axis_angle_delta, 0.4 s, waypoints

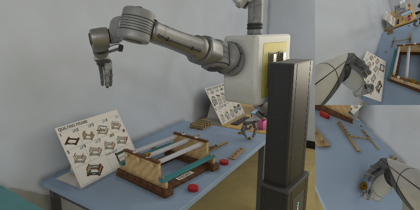R 411 -668 31, 0 0 -100, 87 49 0, 34, tips 14 25 135, 26 76 136, 7 76 136, -11 44 71. L 534 427 530, 0 0 -100, -76 64 0, 28, tips 15 -28 134, 25 -73 135, 7 -73 135, -11 -73 131. Base. Camera -598 1245 739, 69 -69 -22, -71 -70 -3

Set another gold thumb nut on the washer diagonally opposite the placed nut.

right position: 0.1 0.0 -1.4; rotation: -0.95 -0.29 -0.10 0.4; gripper: 3.5; thumb: 0.0 0.0 0.0; middle: 0.0 0.0 0.0; ring: 0.0 0.0 0.0
left position: 0.1 0.0 0.0; thumb: 0.0 0.1 0.1; middle: 0.0 0.0 0.0; ring: 0.0 0.0 0.0
base: 0.0 0.0 0.0
